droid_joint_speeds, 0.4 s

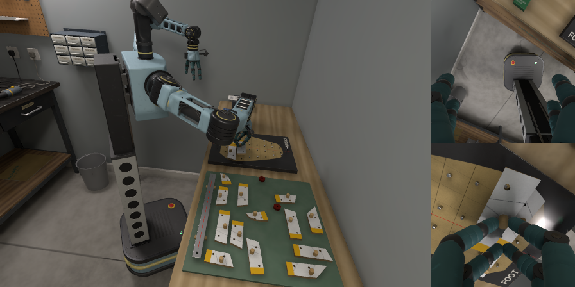R joints 69 67 -78 118 -96 81 49, 415 -237 92, 0 13 -99, -100 1 0, 9, tips 19 -12 131, 19 13 131, -19 6 131, -19 -7 130. L joints -10 128 32 128 -50 80 -41, 343 229 293, 0 0 -100, 0 -100 0, 112, tips 19 66 131, 19 -66 131, -19 -66 131, -19 66 131. Torso joints 746. Base. Camera -98 -1049 678, 36 76 -54, 91 -40 5

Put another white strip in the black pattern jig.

[-0.02, -0.02, -0.01, -0.01, -0.03, -0.02, 0.01, 1.00, 0.000, 0.000, 0.000, 0.000, 0.000, 0.000, 0.000, 0.000, 0.000, 0.000, 0.000, 0.000, 0.00, 0.00, 0.00, 0.00, 0.00, 0.00, 0.00, 0.00, 0.000, 0.000, 0.000, 0.000, 0.000, 0.000, 0.000, 0.000, 0.000, 0.000, 0.000, 0.000, 0.000, 0.000, 0.000, 0.000]
